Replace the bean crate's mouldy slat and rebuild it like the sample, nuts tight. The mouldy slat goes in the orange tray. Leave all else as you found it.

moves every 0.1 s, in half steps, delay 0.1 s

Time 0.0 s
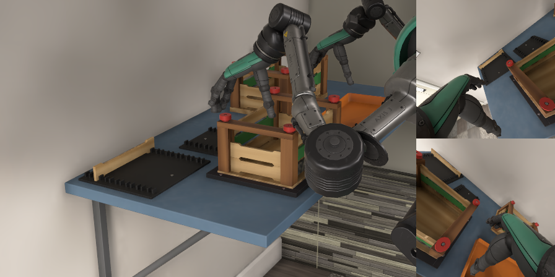C520 R571619691500600500414500551096t515488623i521606624m504606625r487607622l472604602e655625698 L512609598500600500587500450096t515512623i521394624m504394625r487393622l472396602e544604514

hold
R500494500 L500494500
R501482498e501484498 L501482498e503486500
R501466498e507466495 L501466498e507470501
R503452500502500501500e508450493 L503450500502500501500e510456500
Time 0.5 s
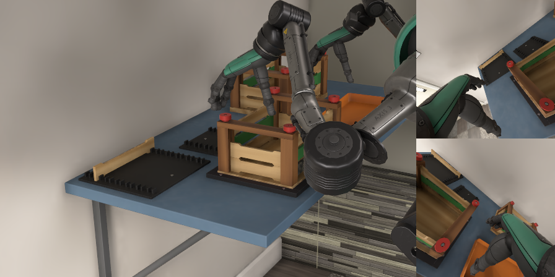C520 R571616691500600500414500551096t515488623i521606624m504606625r487607622l472604602e654624698 L512607598500600500587500450096t515512623i521394624m504394625r487393622l472396602e544603514

R503446500e504448495 L504446498e506454505
R500446500e498450496 L501446498e505456507
R500452500e501452496 L499452502e506456505
R500458500e507454495 L499458502e506458502
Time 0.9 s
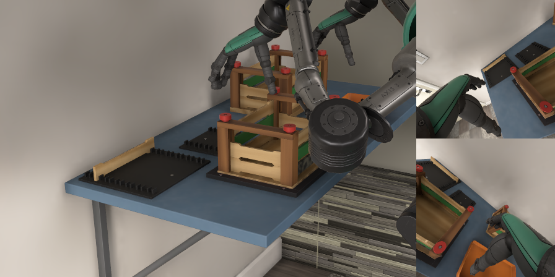C520 R571605691499600501414499551096t515488623i521606624m504606625r487607622l472604602e655613697 L513595598500600501587500450096t515512623i521394624m504394625r487393622l472396602e545594515

R500460500e507456495 L500460500e507458501
R500460500e505456494 L500462500e507460501
R500460500e505456494 L500460500e506460502
R500460500e505456494 L500460500e506460502
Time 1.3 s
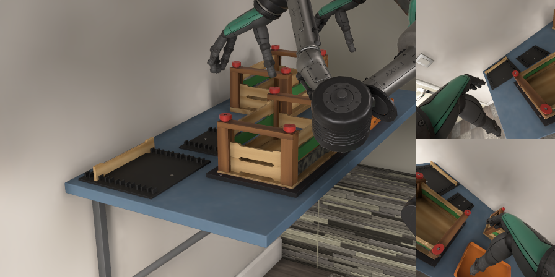C520 R571597691499600501414499551096t515488623i521606624m504606625r487607622l472604602e655603696 L512588598500600500587500450096t515512623i521394624m504394625r487393622l472396602e547585515

R500460500e505456494 L500460500e506460502
R500462500e505456494 L499462502e506460502
R500468500e508460493 L500470500e509464502
R500482500498500499500e511468493 L500482500498500499500e510472500
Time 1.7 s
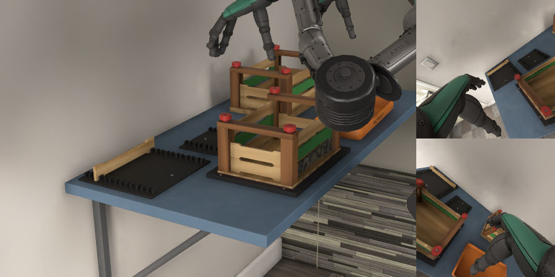C520 R571588691499600501414499551096t515488623i521606624m504606625r487607622l472604602e656594695 L512578598500600500587500450096t515512623i521394624m504394625r487393622l472396602e548577516

Le506488499
hold
hold
R497496500
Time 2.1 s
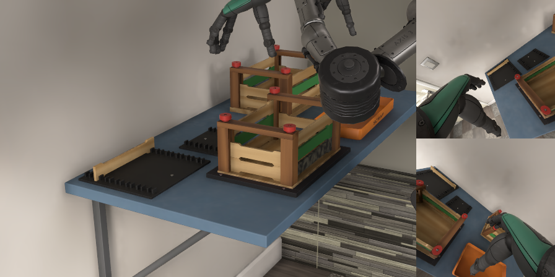C520 R571587691500600500414500551096t515488623i521606624m504606625r487607622l472604602e658590694 L512577598501600500587499450096t515512623i521394624m504394625r487393622l472396602e549573515

hold
B502501499
B508503495
B517505491
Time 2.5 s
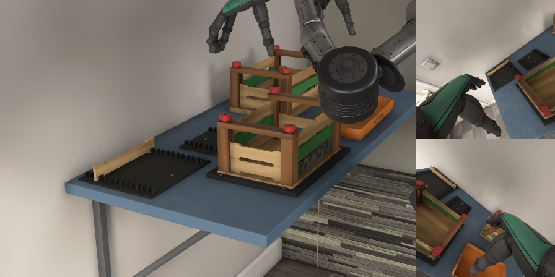C520 R571587691500600500414500551096t515488623i521606624m504606625r487607622l472604602e657590694 L512577598500600500587499450096t515512623i521394624m504394625r487393622l472396602e549573516

B524507488
B523507488
B516504492
hold
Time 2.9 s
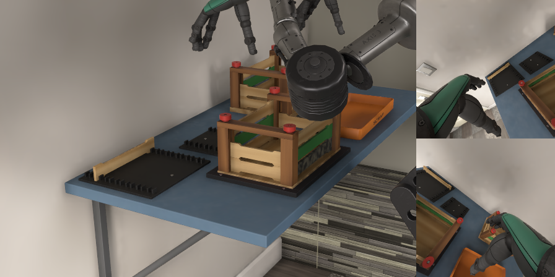C520 R564587696500600500416500554096t515488623i521606624m504606625r487607622l472604602e652590696 L502578605501600500585499447096t515512623i521394624m504394625r487393622l472396602e538573520

hold
hold
hold
hold
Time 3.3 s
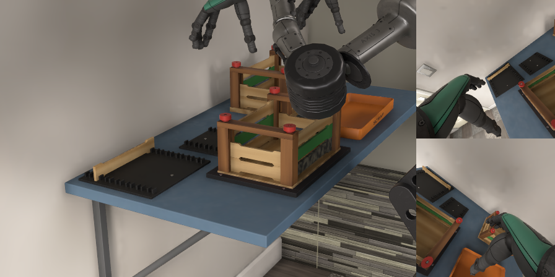C520 R566586696499600500416499554096t515488623i521606624m504606625r487607622l472604602e651590696 L504576605500600500585500447096t515512623i521394624m504394625r487393622l472396602e536573522

hold
hold
hold
hold
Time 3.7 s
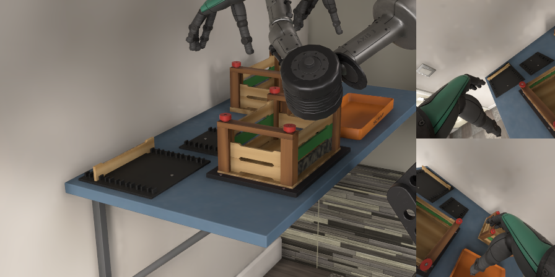C520 R564587696500600500416500554096t515488623i521606624m504606625r487607622l472604602e651590696 L502577606501600500585499447096t515512623i521394624m504394625r487393622l472396602e536573522

L503498500
hold
Lr500501500
Li501500500m501500500r500518501l500505503
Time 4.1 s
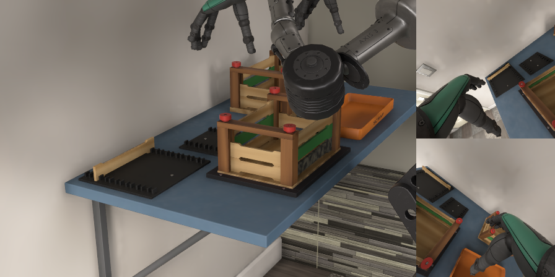C520 R564587696500600500416500554096t515488623i521606624m504606625r487607622l472604602e651590696 L503577605501600500585499447096t515512623i521394624m504394625r487393622l472396602e536573522

Li502500500r500547490l503533506
Li502500500m502500500r502563461l507560489
Lr503545449l507558460
Lr502520460l502531454
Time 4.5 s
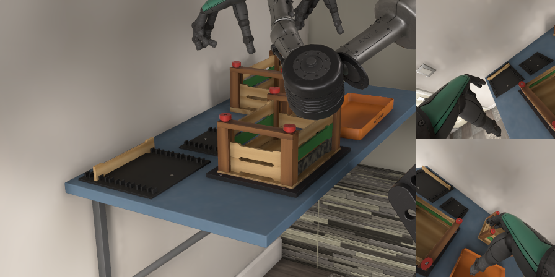C520 R564587696500600500416500554096t515488623i521606624m504606625r487607622l472604602e651590696 L503577606501600500585499447096t515512623i523394624m506394625r489452599l477444602e536573522

Li501500500r501503483l501506469
Lr500501493l501500491
Lr500500495l501500496
Rr500499500 Lr500500498
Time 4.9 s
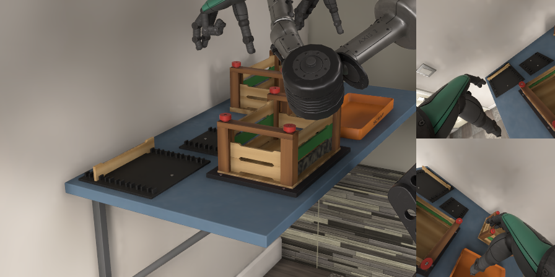C520 R564587696500600500416500554096t515488623i521606624m504606625r487607622l472604602e651590696 L503577606501600500585499447096t515512623i524395624m506394625r490461569l479462562e536573522

Ri501500500m501500500r500482501l500495503 Lr500500498l500499498
Ri502500500r501452490l503467506 Lr500499499
Rm502500500r502437461l507440489
Ri502500500r502455449l507442460
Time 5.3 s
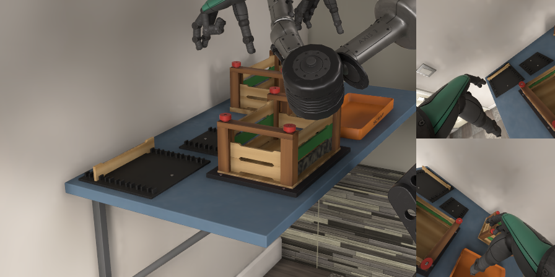C520 R564587696500600500416500554096t515488623i522605624m505606625r488572618l474584609e651590696 L503577606501600500585499447096t515512623i524395624m506394625r490460566l479461560e536573522

Rl502469454
Rr501498480l501494469
Rl501501491
Rr500500495l501501496
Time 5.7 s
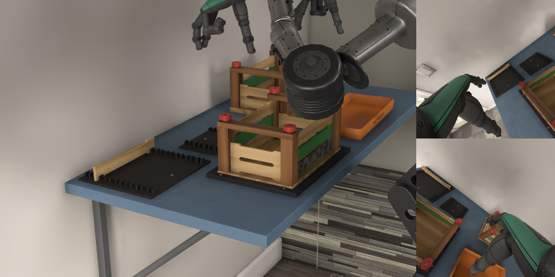C520 R564587696500600500416500554096t515488623i524605624m506606625r490540570l478539563e651590696 L503577606501600500585499447096t515512623i524395624m506394625r490460566l479461560e536573522

Rr500500498l501500498 Le496478486
Rl500500498 Le493456471
Rl500500499 Le491444467
Le493446471
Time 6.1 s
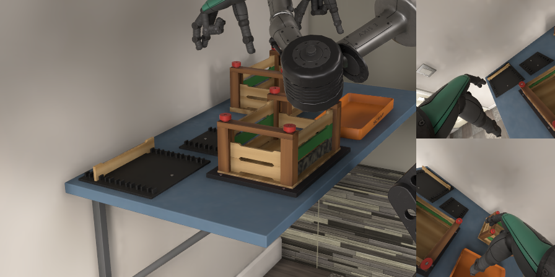C520 R564586696500600500416500554096t515488623i524605624m506606625r490540567l479539560e651590696 L503577606500600499585499447096t515512623i524395624m506394625r490460566l479461560e535569519

Le494454475
hold
hold
hold
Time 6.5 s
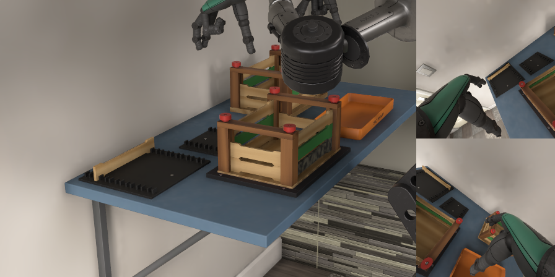C520 R564587696500600500416500554096t515488623i524605624m506606625r490540567l479539560e651590696 L503577605501600500585499447096t515512623i524395624m506394625r490460566l479461560e534560514

hold
Re505492507
Re518470525
Re529448544
R502500501e531438548
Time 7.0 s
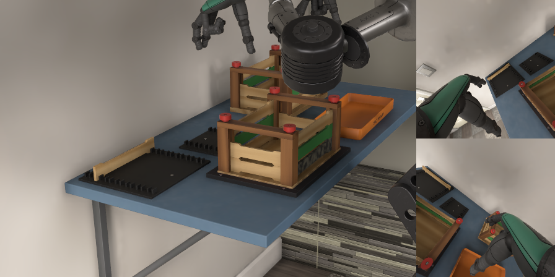C520 R564586696500600500416500554096t515488623i524605624m506606625r490540567l479539560e653588698 L503577605501600500585499447096t515512623i524395624m506394625r490460566l479461560e534560514

Re529436544
Re525434539
R500500500e525434533
Re518448522
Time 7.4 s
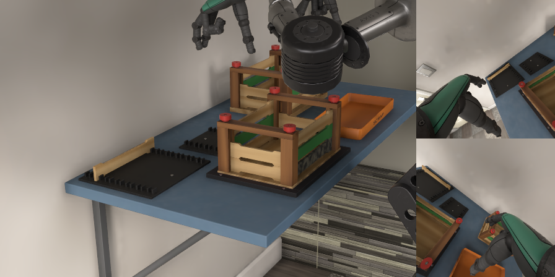C520 R564587696500600501416499554096t515488623i524605624m506606625r490540567l479539560e659575708 L503577605501600500585499447096t515512623i524395624m506394625r490460566l479461560e534560514

hold
hold
hold
R502502501i500498501 L500502500i500502501
R502518501t500506501i500491501m500494500 L500520500t500494501i500509501m500506500
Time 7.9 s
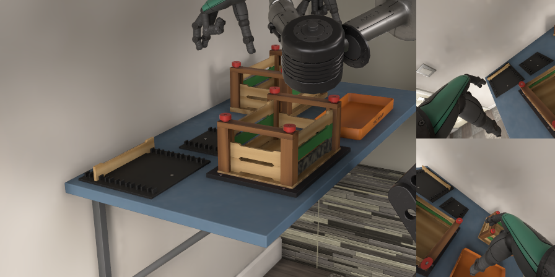C520 R564587696500600500416499554096t515488623i524605624m506606625r490540567l479539560e661568711 L503577605501600500585499447096t515512623i524395624m506394625r490460566l479461560e534560514

R501540498t500511501i500486501m500488500 L500546500t500489501i500515501m500512500
R501570498t500511501i500488500m500488500 L500578500t500489501m500512500
R500592500t500513500i500490499m500488500 L502602501t500487500i500510499m500512500
R500608500t500513500i500489500m500488500 L500616500t500487500i500511500m500512500
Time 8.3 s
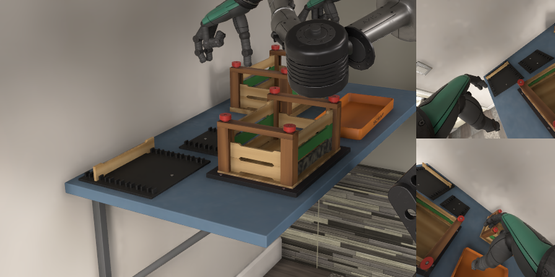C520 R564592696500600500416499554085t515496624i524594626m506598625r490540567l479539560e664570709 L502584605501600500585499447085t515504624i524407626m506402625r490460566l479461560e537562512

R497610500500506500500t500513500i500488500m500488500 L500620503500502500500t500487500i500512500m500512500
R484580497500532500500t500511500i500494500m500488500 L499614507500512500500t500489500i500506500m500512500
R468542495500558500500t500504500i500495500m500495500e431564470 L500598513502526501500t500496500i500505500m500505500e511516496
R457514493500574500500t500503500m500496500e401564464 L498558524502550501500t500497500i500502500m500504500
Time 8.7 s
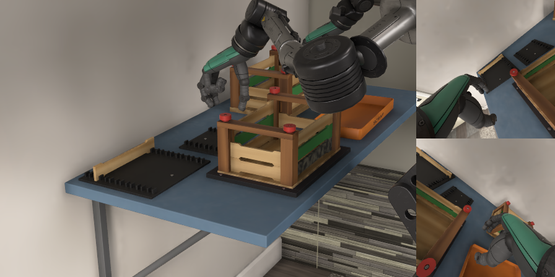C520 R563616696500600500421500561053t515512624i524579625m506582625r490540567l479539560e665577705 L503611606501600499583499444053t515488624i524421625m506419625r490460566l479461560e541567509

R452502492503580500500t500502500r500500499e387556455 L498520534500572500500t500498500i500502500
R452496492503582500500t501516498i499492499m500491498r500500497l500500498e382542449 L499498540502584501500t501485498i499508499m500508498r500500498l500500498
R457494493501580498500t500502500i500499500m500499500r500500499l501500500 L499494540502584501500t500498500i500501500m500501500r500500499l500500499
R463496491500564500500i500501500r500500501e407498472 L500494536503570500500i500499500l501500500
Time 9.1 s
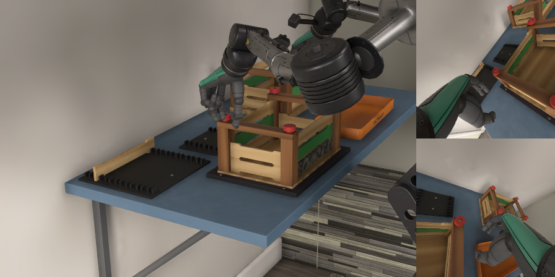C520 R554618695500600500465500594043t515518624i524576625m506576625r490540566l479539559e643589697 L503619612501600499550498413044t515482624i524424625m506424625r490460566l479461560e540568511

R472496490500548500500l500500501e423434528 L500494528503554500500r500500501l500500501
R478498498501542498500i500502500e432396556 L501496521502544501500i500498500
R482498503501546498500e432392540 L501496521502546501500
R473500499498558499500t500499500e417398510 L500500528500560500500t500501500
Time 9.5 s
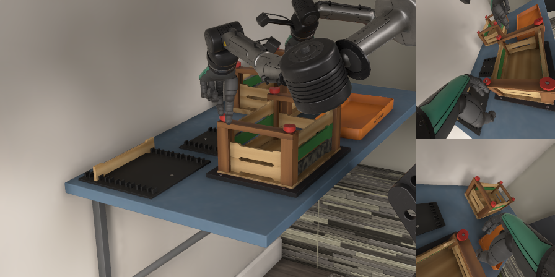C520 R547618693500600500504500600045t515517624i524577625m506577625r490540566l479539560e626579698 L502618618500600499509499400045t515483624i524423625m506423625r490460566l479461559e536570518

R463496495500572500500e406406483 L498498537500576500500
R458496497500576500500e409428463 L499500540500584500500
R460496496500570500500e422452450 L499498543502586501500
R470500496500556500500e445472453 L500498541502586501500
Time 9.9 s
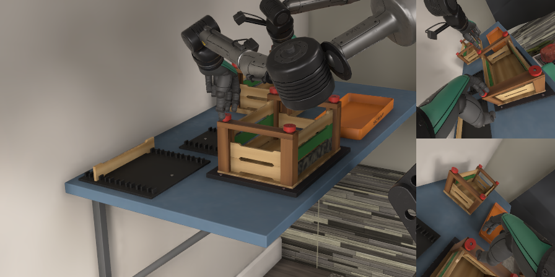C520 R540618692500600501549499587046t515516624i524577625m506577625r490540566l478539560e608560696 L502619625500600499460500408046t515484624i524423625m506423625r490460566l478461560e531572534

R483502496500540500500e465486464 L502498542502586501500
R493502499500520500500 L501498540500582500500
R498500499 L501500537499576502500
R500500500499500502500 L500502528499560502500
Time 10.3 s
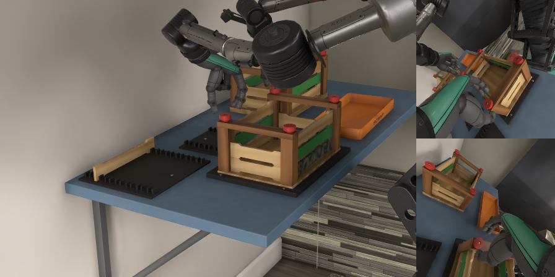C520 R536618692500600501573499569046t515516624i524577625m506577625r490540566l478539560e599557689 L502619633501600500418501443046t515484624i524423625m506423625r490460566l478461560e528569559

L501504518499542502500
L499502507500522500500
L499500502
hold
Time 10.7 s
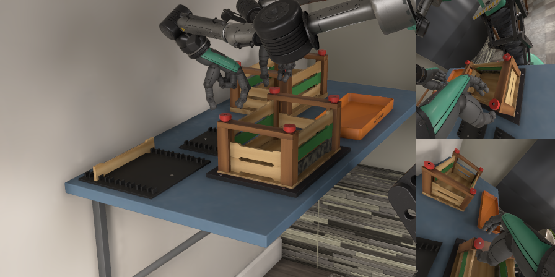C520 R536618692500600500573500568046t515516624i524577625m506577625r490540566l478539560e599557689 L503619638501600500402501479046t515484624i524423625m506423625r490460566l478461560e530563575

hold
R501512498t500503500i500498500m500497500 L500514497t500497500i500502500m500503500
R501524498t500509500i500492500m500492500 L498528496t500491500i500508500m500508500
R500528497t500512500i500488500m500488500 L497532495t500488500i500512500m500512500
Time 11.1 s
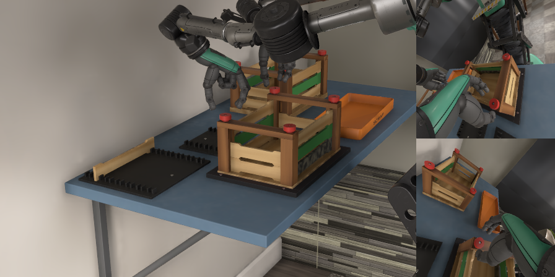C520 R536619692500600500573500568045t515517624i524577625m506577625r490540566l478539560e599557689 L502620638501600500402501479045t515483624i524423625m506423625r490460566l478461560e530563576

R500524497t500511500i500488500m500488500 L498526496t500489500i500512500m500512500
R501514498t500507500m500496500 L500516497t500493500m500504500
Rt501507498i500497499m500497498r500500499l501500499 L501506498t501493498i500502499m500503498r500500499l501500499
Rt502519494i499494497m500492496r500500497l501500497 Lt502481494i499507497m500507496r500500497l501500497
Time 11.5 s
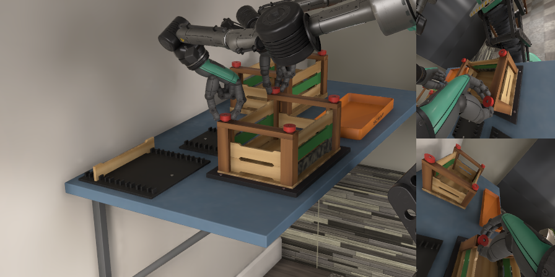C520 R536624691500600500573500568022t515528625i524564625m506565626r490540566l478539560e599559687 L502625637501600500402501479022t515473625i524436625m506436626r490460566l478461560e531565577

R500500500500496500500t503527489i498489495m500488494 L501500498500496500500t503470488i498513495m500514494
R500500500500472500500t501520493i499492497m500491496r500500497 L500500500500474500500t504470487r500500497
R502498501500444500500r500500497l501500497 L500498500500444500500t504469487i498515495m499515494r500500497l501500497
R502498501500418500500t501520493i499491498m499490496r500500497e537476550 L501498498500416500500
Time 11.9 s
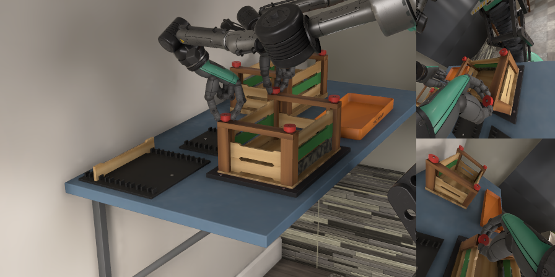C520 R535624691500600500568500574018t516530623i523563624m506564624r490540563l479539557e600559688 L502626637501600500404500472019t515470624i524436624m507436624r490460563l479461557e531566574

R502500501500398500500t502524491i498490497m499489496r500500497 L501500498500396500500t504471488i497516495m499515494r500500497e498542375
R502500501500388500500t502527489i498489496m499487494r500500497l500500498 L501500498500388500500r500500497l500500498
R503500503498388499500t502528488i498488496m500487494l500500498 L500500500500386500500
R503500503497390500500r500501497e574470557 L500500500500388500500
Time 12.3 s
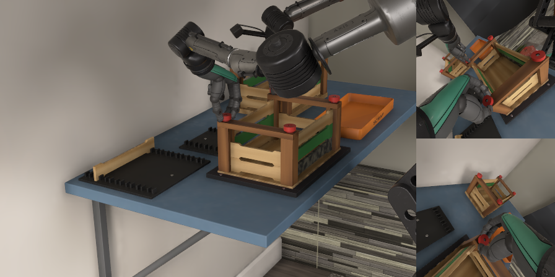C520 R535624691500600500506500600018t516530624i523563624m505564624r490540560l479539554e609554700 L502626637500600499443499418018t515469624i524436625m506437624r490460560l479461554e530574551

R502500501499394502500m500487495l500501498 L498500499502392501500r500499498l500499498e521514427
R502500501499398502500 L498500499502398501500
R502500501497400500500 L497500500500400500500
R500500503497402500500t500527489r499501499l500501499e561480526 L497500500500400500500r499499499l500499499
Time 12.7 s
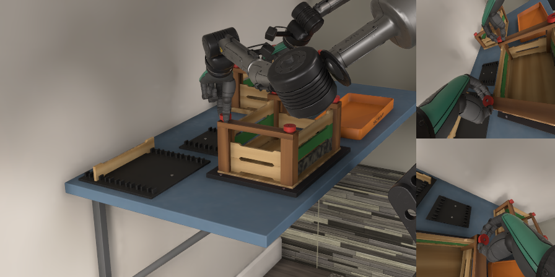C520 R536624691500600500434500576018t517531623i524563625m505564624r490540557l479540552e624548710 L502626637500600500517500401018t516469624i523436625m506437624r491460557l479460552e534578535

R500500500497404500500 L497500500500402500500
R500500500497408500500e527464511 L496500499500406500500
R500500500499420502500t499526489m500486494r500502499l500501500 L496500499500418500500t502470487m499513494r500498499l500499500
R499500502499434502500 L496500499500432500500
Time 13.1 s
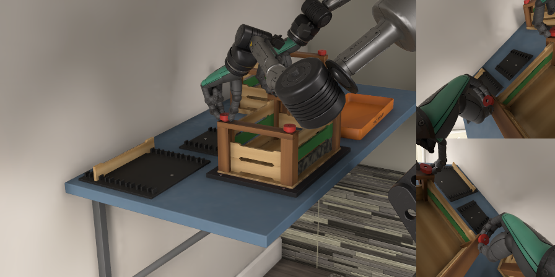C520 R536624691501600500401501516018t517531623i523563625m505564624r490541556l478541551e634543714 L502626637501600500576500435018t516470624i523436625m506438624r490459557l478459551e537583538

R499500502497442500500 L496500499499440502500
R499500502497442500500 L496500499497440500500
R497500500499438502500e500542497 L496500499498438499500
R497498500499434502500e498562493 L496500499498434499500
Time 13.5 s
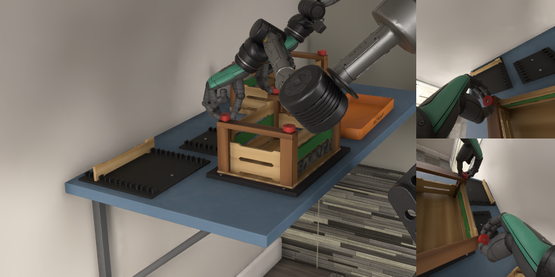C520 R536624691501600501404501471018t516531623i523563625m505564624r490543556l478542551e634542714 L502625637500600501597500476018t516470624i523436625m505438624r490457556l478458551e540588547

R497498500499430502500e487568487 L498500499498432499500
R497498500500416500500 L498500499498418499500
R500498500500402500500 L497500500498402499500e519496600
R500498500499416502500 L502498507498418499500t501469487m500512495e475448572
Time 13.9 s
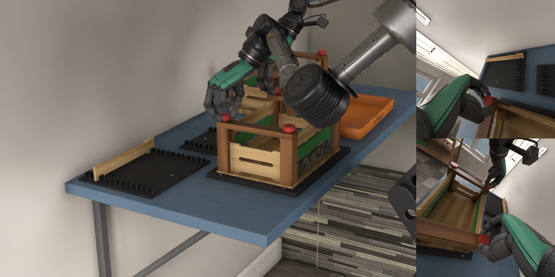C520 R536624691500600500431501427018t516531623i523563625m505564624r490543556l478542551e630554711 L502625637500600501596500527018t516470624i523437625m505438624r490457556l478458551e544591561

R498498499499442502500 L500500503498446499500e437412534
R500498497502462501500 L498500496498462499500e441414516
R500498497502468501500 L499500494500466497500e465436521
R500498500500468500500 L500500497500468497500e478450524
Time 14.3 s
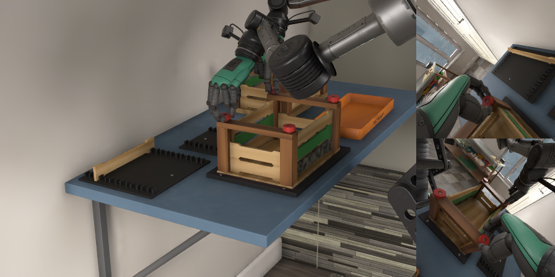C520 R536624691500600499471499404018t515531623i523562624m505564624r490543556l478542551e619557706 L502625638499600500574501568018t513470623i523437625m505437625r490457556l478458551e536578571

R498498499501468498500 L501500498500470497500e486458524
R500498497503468500500t500525490i498489496m500487494 L500500497500470497500t505472489i498515495e491464527
R500498497503458500500t499520493i499492497m500490496 L500500497500458497500t505478492i499511496m500510496e496462533
R498498499502444501500t500523491i499490496m500488495 L501500498500444497500e502460542
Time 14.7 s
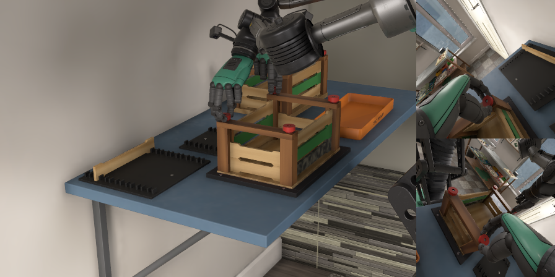C520 R536624691500600499494499400018t515531623i523562624m505564624r490543556l478542551e612557701 L502625637500600500556500583018t513470623i523437625m505437625r490457556l478458551e533569576

R498498499502454501500t501527489i499489496m500486494 L501500498500454500500t504477492i498512496
R500498497501478498500 Lt503478492i498511496
R501498498501494498500 L501500498501496498500
Lt503476492i498512496
